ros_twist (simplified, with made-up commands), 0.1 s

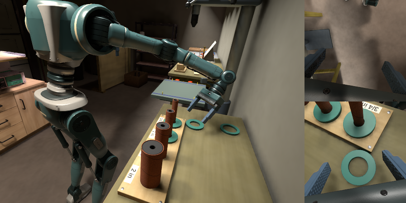R 271 -588 58, -53 32 -78, 52 85 -1, 101. L 334 54 241, 0 0 -100, 0 100 0, 110. Base. Camera -367 -781 408, 74 52 -43, 59 -80 6

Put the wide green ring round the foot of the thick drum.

right_twist: {linear: {x: 0.006, y: -0.006, z: -0.122}, angular: {x: 0.00, y: 0.00, z: 0.00}}
right_gripper: {position: 0.092}
left_twist: {linear: {x: 0.000, y: 0.000, z: 0.000}, angular: {x: 0.00, y: 0.00, z: 0.00}}
left_gripper: {position: 0.110}
cmd_vel: {linear: {x: 0.000, y: 0.000}, angular: {z: 0.00}}
